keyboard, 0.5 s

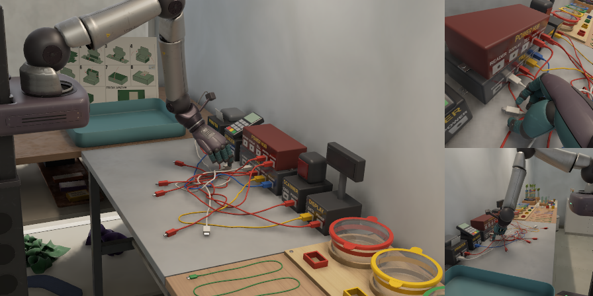R 36 766 1882, 32 91 27, 65 0 -76, 15, tips 15 25 124, 15 67 125, 6 43 74, -10 40 66, -22 39 59. Base. Camera 799, 1 36 93, 100 -4 0

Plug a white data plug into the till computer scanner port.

> d4 f3 w2 q7 x5 thumb 1 4 1 index 0 -2 0 ring -1 0 0 little 1 0 0
